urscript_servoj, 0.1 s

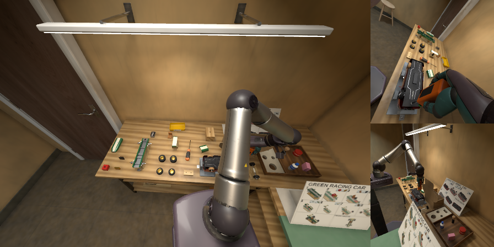R joints 21 55 -56 99 -110 -92 21, 345 -287 260, 2 1 -100, 55 83 2, 36, tips 16 20 124, 21 71 125, 4 71 125, -12 70 121, -28 67 109. Torso joints 860. Base. Camera 21 141 926, 67 -10 -73, -15 -99 0
servoj([0.3595, 0.9608, -0.9732, 1.7282, -1.9217, -1.6036, 0.3698])
rq_move(160)
set_thumb([0.016, 0.020, 0.124])
set_index([0.021, 0.071, 0.125])
set_middle([0.004, 0.071, 0.125])
set_ring([-0.012, 0.070, 0.121])
set_little([-0.028, 0.067, 0.109])
set_torso([0.860])
set_base([0.000, 0.000, 0.0000])

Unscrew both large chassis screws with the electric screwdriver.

servoj([0.3591, 0.9548, -0.9763, 1.7278, -1.9254, -1.6087, 0.3732])
rq_move(199)
set_thumb([0.017, 0.054, 0.113])
set_index([0.021, 0.053, 0.120])
set_middle([0.003, 0.061, 0.122])
set_ring([-0.012, 0.065, 0.120])
set_base([0.000, 0.000, -0.0001])
